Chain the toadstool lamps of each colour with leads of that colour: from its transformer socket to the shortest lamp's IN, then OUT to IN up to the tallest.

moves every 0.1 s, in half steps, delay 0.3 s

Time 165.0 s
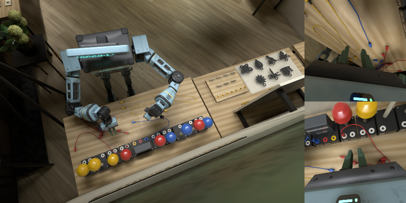C570 R439818302523584450409500459016e361809346 L499822342470593520447501415036e554780398

R385478549520494509500e377412522 L473550483503456523500
R385480550522494510500e384420538 L473546485501456523500
R387486551522494510500e400442550 L475542492502464519500
R392490546520494511500e415464556 L481532495499476514500
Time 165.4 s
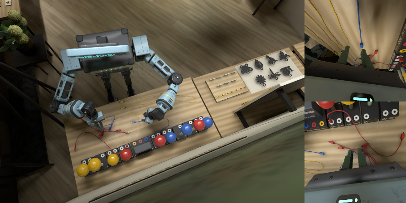C570 R416810312518591463411499454016e337795345 L493833337449586511480501402036e554788400

R406494539516494510500 L486522497498486508500
R427498532515496508500 L492514500
R450500521511498505500 L496508499
R471500511
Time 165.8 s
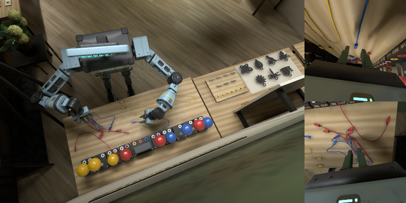C570 R391806322513597477413500450016e314782355 L487841334437577496507501400036e556795406

R486500505 L500502500
hold
hold
hold
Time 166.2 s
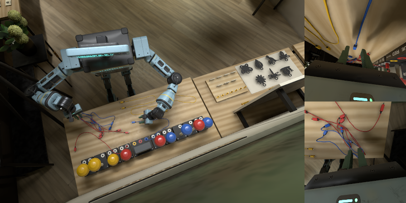C570 R379806327510598485415500448016e306779363 L486843334436577495509500400036e555797407

hold
L474506496500498500492
L450510492500496500500
L449514492
L459518492500498500500e484506482
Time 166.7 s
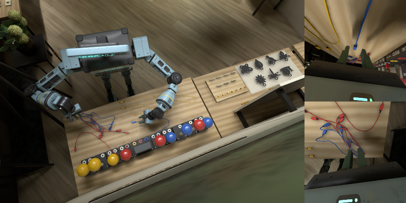C570 R378806328510598485415500448016e305779363 L485844334436577494509500400036e555797407

L468526496
L478526497
L484524498
L492518500
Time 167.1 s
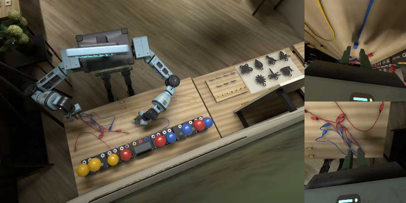C570 R378806328510598485415500448016e305779363 L475847333436577493511500401028e551799402

L496512501
L498508500
hold
hold
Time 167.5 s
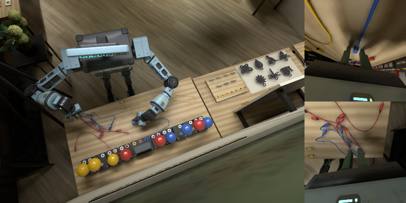C570 R378806328510598485415500448016e305779363 L472852332436577493511500401028e549801401

L500504500
L500500500500500500472
hold
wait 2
L500498500
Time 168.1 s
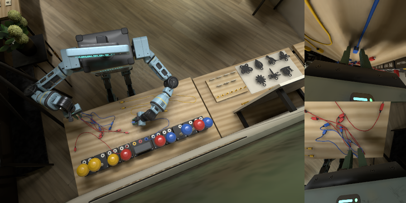C570 R378806328510598485415500448016e305779363 L472852332436577494511501401021e549801401

L500488500499500498500
L500472500499504494500
L502450500502514484500
L506434499503522472500
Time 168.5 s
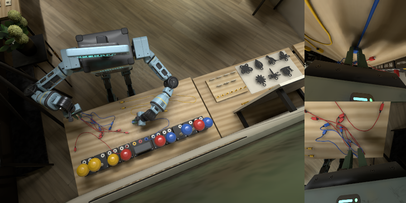C570 R378806328510598485415500448016e305779363 L472852332436577493511500401013e549801401

L525428500500528465500
L545434503497532460500
L564448507495534460500e503434480
L576462510493534459500
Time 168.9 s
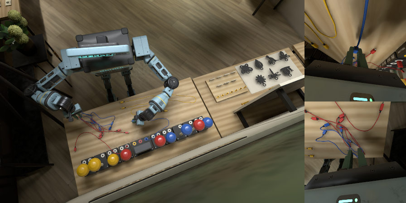C570 R378806328510598485415500448016e305779363 L473840332449586501499500400013e548794396

L583478514491534461500
L585486516489534460500
L585492516487532462500
L585494516484532463500
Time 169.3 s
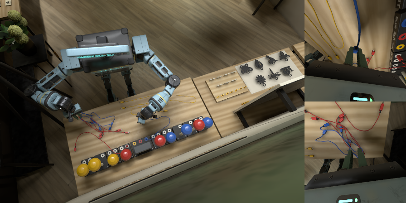C570 R378806328510598485415500448016e305779363 L488829334478597506473499404013e548781391

L587496515480532464500e539476544
L587498513477534466500e539478551
L586498508477534466500e540488557
L586498500475532467500e537496560
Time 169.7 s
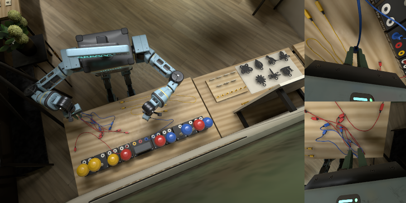C570 R378806328510598485415500448016e305779363 L507828338506600496449500414013e554775397

L585502490472532471500e536498564
L581504478469532474500
L575508462469532474500
L566512448467532476500
